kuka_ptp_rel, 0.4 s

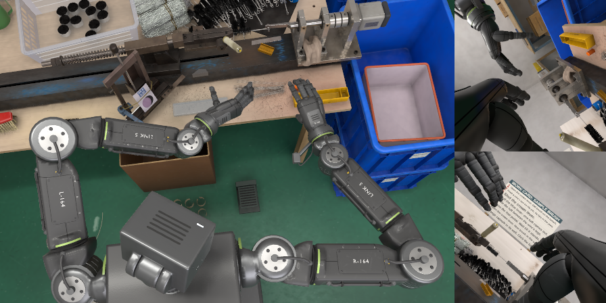R joints 95 104 -101 134 -9 -17 93, 499 -350 967, 74 17 -65, 63 15 76, 81, tips 13 -10 103, 18 89 104, 3 90 105, -11 90 102, -24 88 86. L joints 115 8 -111 112 6 -50 33, 531 -181 1008, 97 -15 -19, 15 99 -2, 81, tips 13 10 103, 18 -89 104, 3 -90 105, -11 -90 102, -24 -88 86. Torso joints 587. Base. Camera 10 -156 1983, 34 0 -94, -11 -99 -4

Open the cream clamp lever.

R: PTP_REL {A1 -0.09, A2 0.30, A3 0.21, A4 0.22, A5 0.15, A6 0.09, A7 -0.12}
L: PTP_REL {A1 0.10, A2 -0.08, A3 0.04, A4 0.15, A5 0.09, A6 -0.21, A7 -0.03}
SET_base({forward 15.3, left 19.0, turn_left -1.31})
